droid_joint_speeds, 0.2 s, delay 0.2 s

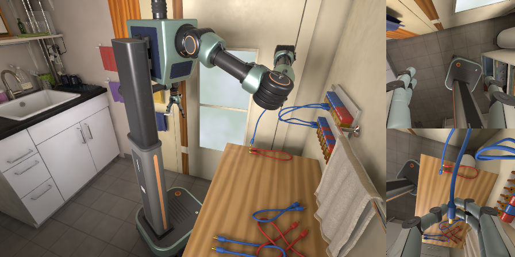R joints 2 68 121 72 -103 73, 395 -406 1138, 0 0 -100, 72 -70 0, 9, tips 0 -12 143, 12 14 145, -12 15 146. L joints -27 6 122 5 -95 107, 275 258 891, 0 0 -100, 25 -97 0, 126, tips 0 75 145, 12 -74 147, -12 -74 147. Torso joints 879. Base. Camera -455 -822 1523, 55 66 -51, 76 -65 -2

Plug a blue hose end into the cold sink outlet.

[0.10, -0.19, -0.03, -0.12, -0.18, -0.05, 1.00, 0.000, 0.000, 0.000, 0.000, 0.000, 0.000, 0.000, 0.000, 0.000, 0.04, 0.03, -0.04, 0.03, -0.01, 0.01, 0.00, 0.000, 0.000, 0.000, 0.000, 0.000, 0.000, 0.000, 0.000, 0.000, 0.000, -0.095, -0.104, 0.40]
